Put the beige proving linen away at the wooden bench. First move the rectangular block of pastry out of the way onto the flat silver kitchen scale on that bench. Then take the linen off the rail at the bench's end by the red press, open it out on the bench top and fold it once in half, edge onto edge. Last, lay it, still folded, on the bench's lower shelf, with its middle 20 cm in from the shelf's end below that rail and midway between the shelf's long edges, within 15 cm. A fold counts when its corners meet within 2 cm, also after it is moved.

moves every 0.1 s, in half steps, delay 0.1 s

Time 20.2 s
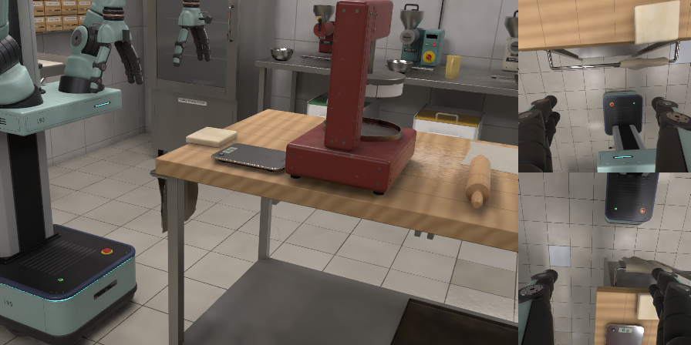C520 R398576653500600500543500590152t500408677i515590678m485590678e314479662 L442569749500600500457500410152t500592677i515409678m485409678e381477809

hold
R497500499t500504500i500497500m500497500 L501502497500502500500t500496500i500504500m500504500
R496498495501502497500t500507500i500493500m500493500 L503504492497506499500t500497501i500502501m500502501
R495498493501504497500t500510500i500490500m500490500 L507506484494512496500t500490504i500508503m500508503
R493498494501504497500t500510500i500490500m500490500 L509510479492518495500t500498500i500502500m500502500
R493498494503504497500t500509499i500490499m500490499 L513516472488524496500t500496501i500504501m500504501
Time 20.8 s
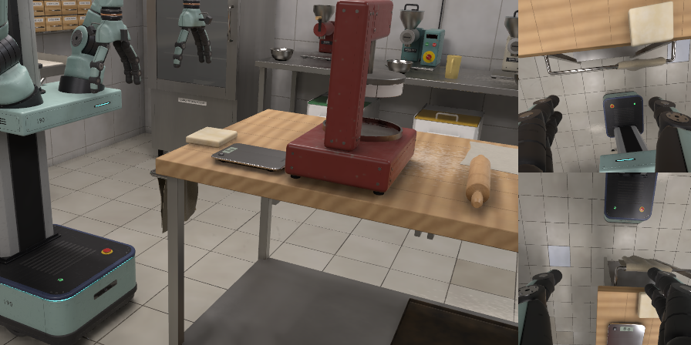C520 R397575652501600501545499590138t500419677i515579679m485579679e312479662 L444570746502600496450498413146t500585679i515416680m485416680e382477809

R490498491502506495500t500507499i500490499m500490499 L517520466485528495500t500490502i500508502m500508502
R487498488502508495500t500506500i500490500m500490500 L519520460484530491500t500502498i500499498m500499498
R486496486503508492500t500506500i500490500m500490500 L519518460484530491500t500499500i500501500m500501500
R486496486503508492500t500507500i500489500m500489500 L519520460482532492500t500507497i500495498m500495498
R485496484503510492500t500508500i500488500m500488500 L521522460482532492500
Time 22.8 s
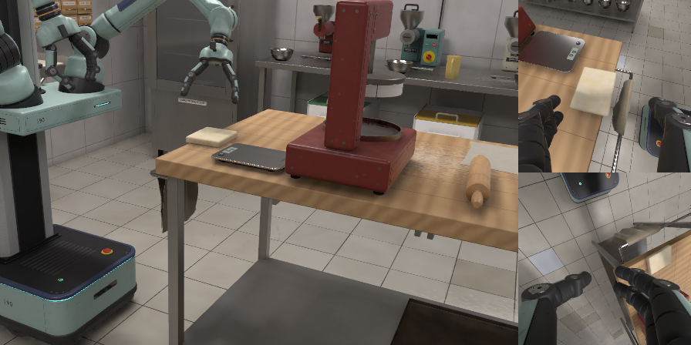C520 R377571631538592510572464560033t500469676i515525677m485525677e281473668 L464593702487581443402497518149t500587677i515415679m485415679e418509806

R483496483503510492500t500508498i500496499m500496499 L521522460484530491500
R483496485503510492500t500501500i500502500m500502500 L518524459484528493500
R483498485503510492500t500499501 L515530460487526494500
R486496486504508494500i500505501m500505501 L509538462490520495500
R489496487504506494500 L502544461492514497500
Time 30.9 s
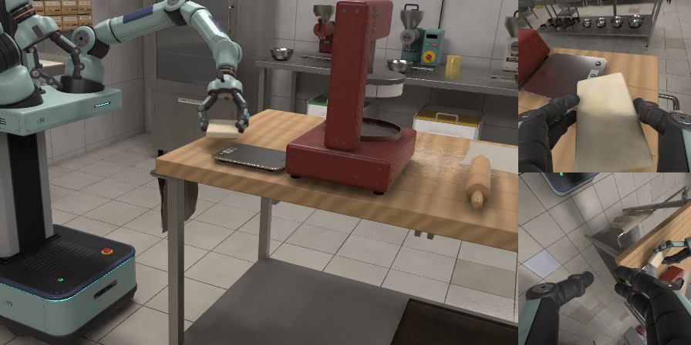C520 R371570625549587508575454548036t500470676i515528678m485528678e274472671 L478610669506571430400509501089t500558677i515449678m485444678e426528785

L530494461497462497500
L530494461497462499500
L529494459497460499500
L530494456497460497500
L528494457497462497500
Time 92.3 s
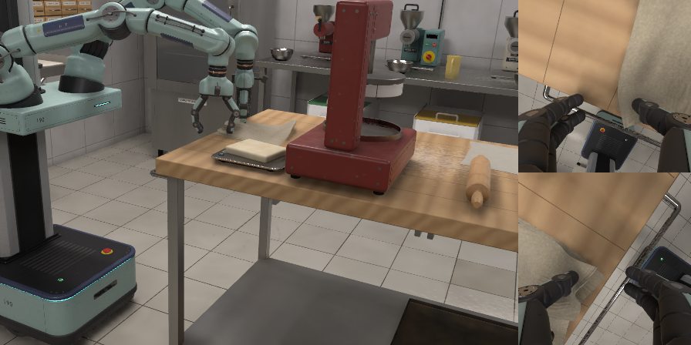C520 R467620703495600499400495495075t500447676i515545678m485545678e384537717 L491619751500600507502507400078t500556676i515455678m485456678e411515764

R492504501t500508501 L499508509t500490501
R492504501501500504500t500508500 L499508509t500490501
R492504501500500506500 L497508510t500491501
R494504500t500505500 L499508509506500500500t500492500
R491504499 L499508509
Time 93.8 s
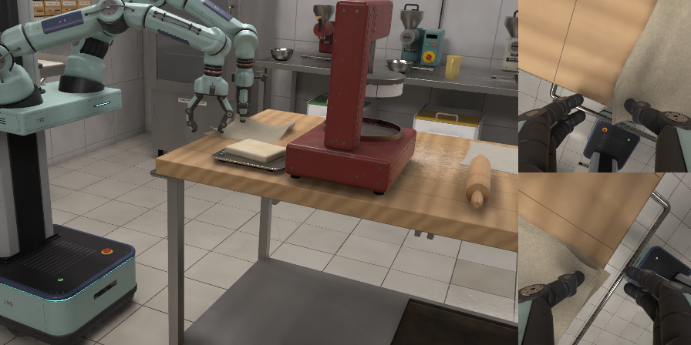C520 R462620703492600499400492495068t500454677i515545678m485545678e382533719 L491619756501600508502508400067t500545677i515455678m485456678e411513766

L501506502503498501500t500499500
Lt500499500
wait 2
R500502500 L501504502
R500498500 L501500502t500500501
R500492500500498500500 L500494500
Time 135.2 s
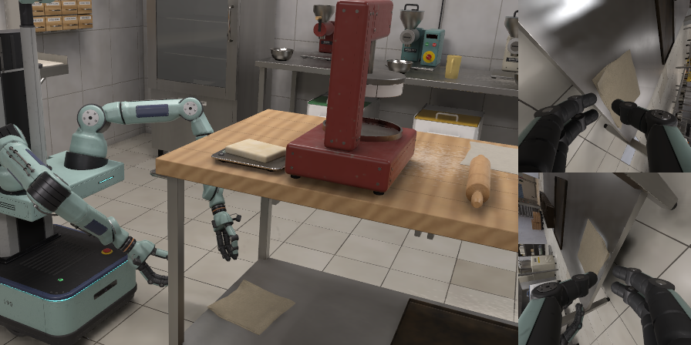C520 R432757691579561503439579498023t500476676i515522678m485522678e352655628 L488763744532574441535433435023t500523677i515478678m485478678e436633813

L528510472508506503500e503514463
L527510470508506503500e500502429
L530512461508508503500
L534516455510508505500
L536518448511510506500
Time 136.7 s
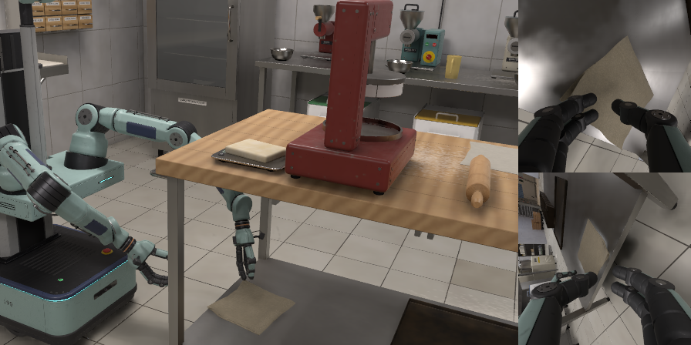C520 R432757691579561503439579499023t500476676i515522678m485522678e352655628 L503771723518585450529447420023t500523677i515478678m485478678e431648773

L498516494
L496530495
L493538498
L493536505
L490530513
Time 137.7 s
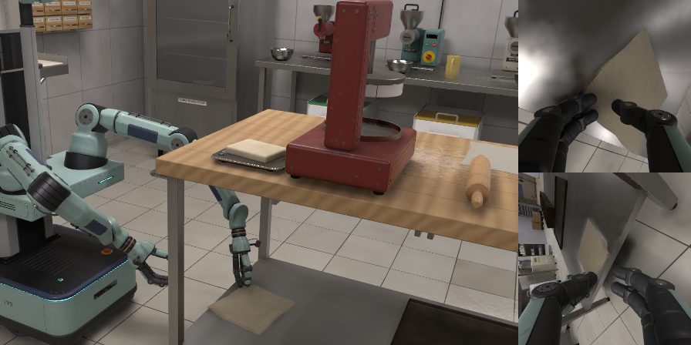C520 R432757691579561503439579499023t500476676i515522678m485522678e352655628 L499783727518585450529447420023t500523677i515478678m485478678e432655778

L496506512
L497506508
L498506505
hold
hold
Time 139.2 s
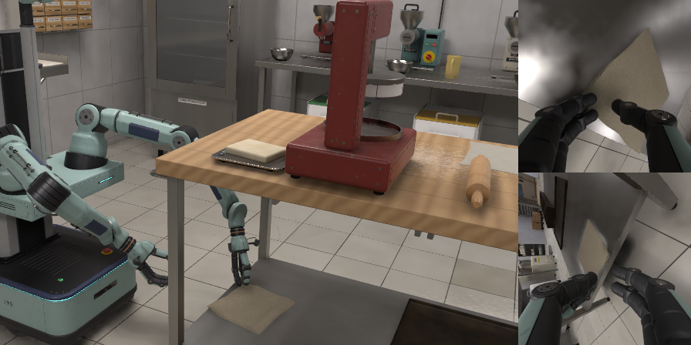C520 R432757691579561503439579499023t500476676i515522678m485522678e352655628 L498781730518585450529447420024t500523677i515477679m485476679e433651779

L488450520495496498500i500502499m500503499
L480452531492494497500
L470456539488492496500
L465464543488490496500e512464631
L472476532490492497500e506490616
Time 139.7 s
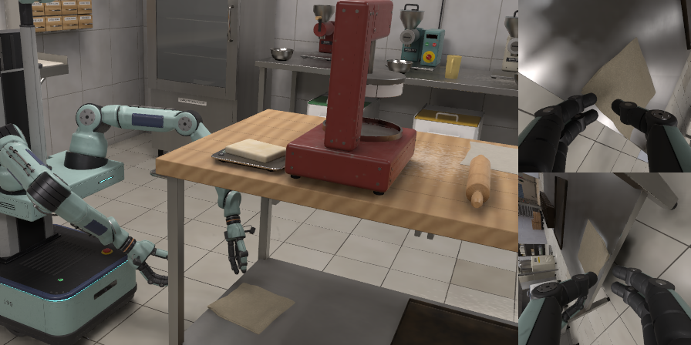C520 R432757691579561503439579499023t500476676i515522678m485522678e352655628 L493769737524581446532441426023t500523677i515478678m485478678e436637802

L480486521495496498500e500504588
L482494515495496498500e496514574
L482494515495496498500e495516571
L480492516496496500500e496502545
L482492515496496500500e498488516
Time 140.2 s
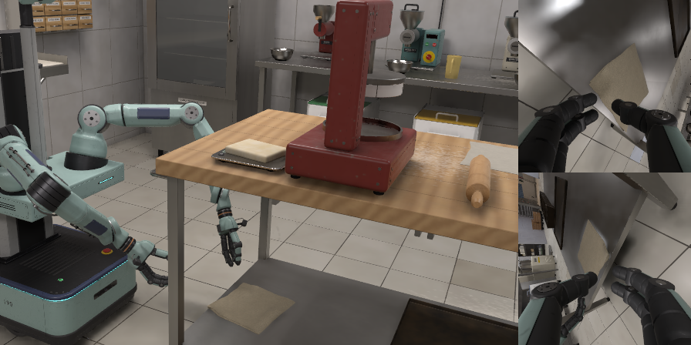C520 R432757691579561503439579498023t500476676i515522678m485522678e352655628 L488766742528577444534437430022t500523677i515478678m485478678e435639821

L482494515495496498500e499482498
L481492518495496498500
L467486532492492495500
L455482545489488494500
L462486545489488494500
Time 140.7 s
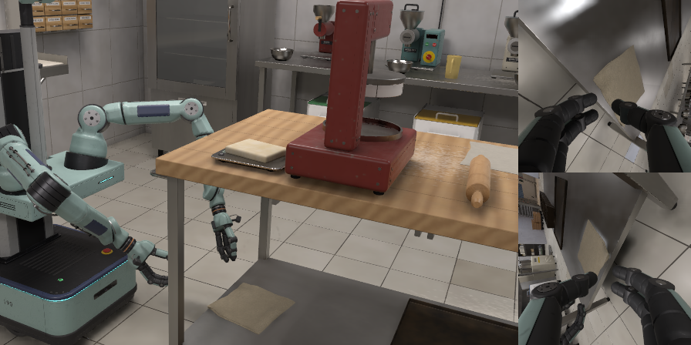C520 R432757691579561503439579499023t500476676i515522678m485522678e352655628 L482763749534573441536432436022t500523677i515478678m485478678e435631820

L473492530492492497500
L485496512497496499500
hold
hold
hold
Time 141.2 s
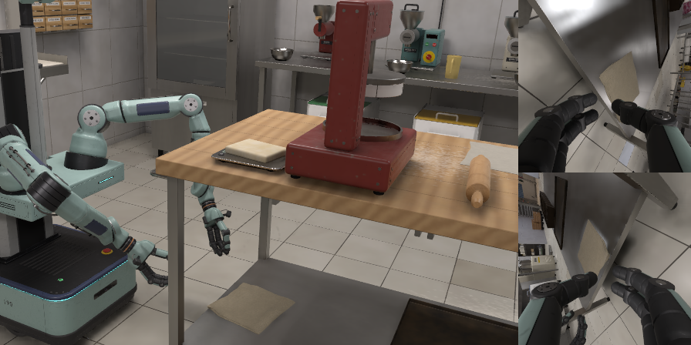C520 R432757691579561503439579499023t500476676i515522678m485522678e352655628 L477761754539570440538428441022t500523677i515478678m485478678e434629822

L500500500
hold
hold
hold
hold
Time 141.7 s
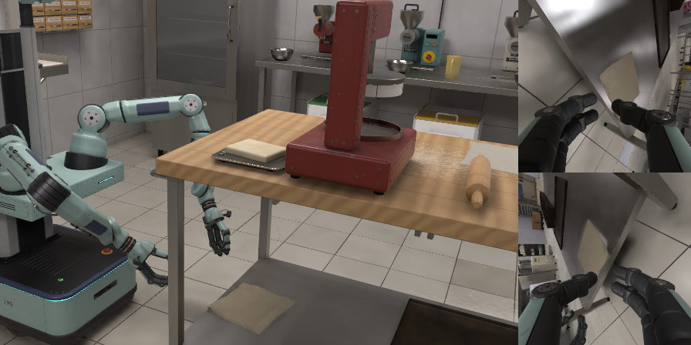C520 R432757691579561503439579499023t500476676i515522678m485522678e352655628 L477761754539570440538428441022t500523677i515478678m485478678e434629822

hold
hold
hold
hold
hold
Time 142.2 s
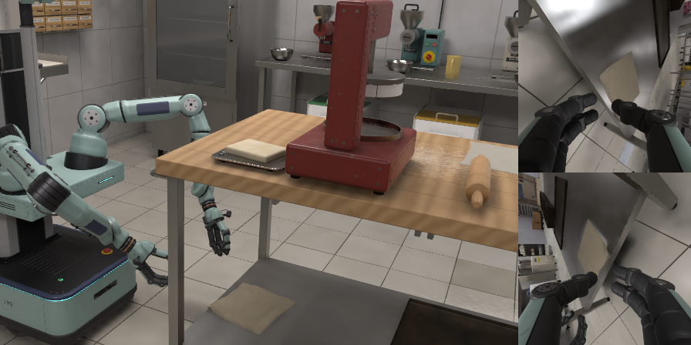C520 R432757691579561503439579499023t500476676i515522678m485522678e352655628 L477761754539570440538428441022t500523677i515478678m485478678e434629822

done
